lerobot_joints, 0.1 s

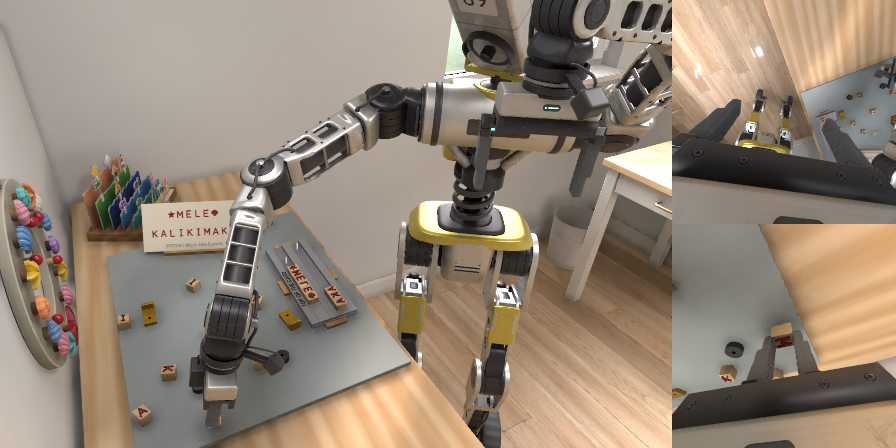R joints 68 47 -82 54 -112 71 -101, 551 -457 55, 10 -23 -97, 92 39 0, 25. L joints 136 0 -113 59 -40 98 -127, 442 -14 475, 0 0 -100, 0 -100 0, 110. Torso joints 485. Base. Camera 1026 -171 766, -83 -13 -54, -16 99 0
{"right_j1.pos": 67.7, "right_j2.pos": 46.6, "right_j3.pos": -82.0, "right_j4.pos": 53.7, "right_j5.pos": -112.0, "right_j6.pos": 70.6, "right_j7.pos": -101.4, "right_grip.pos": 23, "left_j1.pos": 136.4, "left_j2.pos": 0.1, "left_j3.pos": -113.1, "left_j4.pos": 59.2, "left_j5.pos": -39.9, "left_j6.pos": 97.9, "left_j7.pos": -127.1, "left_grip.pos": 100, "t1.pos": 484.7, "forward.pos": 0.0, "left.pos": 0.0, "turn_left.pos": 0.0}

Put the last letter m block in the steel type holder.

{"right_j1.pos": 69.1, "right_j2.pos": 50.3, "right_j3.pos": -81.9, "right_j4.pos": 61.1, "right_j5.pos": -112.4, "right_j6.pos": 74.3, "right_j7.pos": -95.9, "right_grip.pos": 1, "left_j1.pos": 136.4, "left_j2.pos": 0.1, "left_j3.pos": -113.1, "left_j4.pos": 59.3, "left_j5.pos": -39.9, "left_j6.pos": 97.9, "left_j7.pos": -127.1, "left_grip.pos": 100, "t1.pos": 484.7, "forward.pos": 0.0, "left.pos": 0.0, "turn_left.pos": 0.0}
